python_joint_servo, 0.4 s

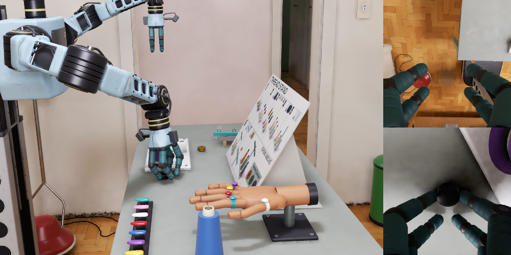R joints 85 53 -112 114 66 -70 14, 436 -225 19, 14 -11 -98, 60 80 0, 25, tips 18 -19 131, 19 22 131, -19 14 131, -19 -13 131. L joints 139 79 -118 101 -78 108 -68, 408 421 310, 0 0 -100, 0 -100 0, 50, tips 19 33 131, 19 -33 131, -19 -33 131, -19 33 131. Torso joints 674. Base. Camera 443 -1504 510, 5 96 -27, 100 -6 -3
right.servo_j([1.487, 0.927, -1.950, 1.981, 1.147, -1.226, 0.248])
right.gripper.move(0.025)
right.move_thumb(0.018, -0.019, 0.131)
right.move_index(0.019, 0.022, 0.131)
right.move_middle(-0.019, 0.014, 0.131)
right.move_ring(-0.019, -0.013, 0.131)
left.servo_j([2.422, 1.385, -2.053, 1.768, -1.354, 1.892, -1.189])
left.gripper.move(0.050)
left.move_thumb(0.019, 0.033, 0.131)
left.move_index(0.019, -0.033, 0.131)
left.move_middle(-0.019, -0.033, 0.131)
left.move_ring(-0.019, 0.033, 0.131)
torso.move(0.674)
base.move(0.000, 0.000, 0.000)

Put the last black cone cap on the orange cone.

right.servo_j([1.514, 0.942, -1.934, 2.006, 1.172, -1.256, 0.240])
right.gripper.move(0.008)
right.move_thumb(0.018, 0.006, 0.119)
right.move_index(0.019, -0.016, 0.112)
right.move_middle(-0.019, -0.015, 0.114)
right.move_ring(-0.019, 0.016, 0.114)
left.servo_j([2.422, 1.386, -2.053, 1.769, -1.355, 1.892, -1.188])
left.move_ring(-0.019, 0.032, 0.131)
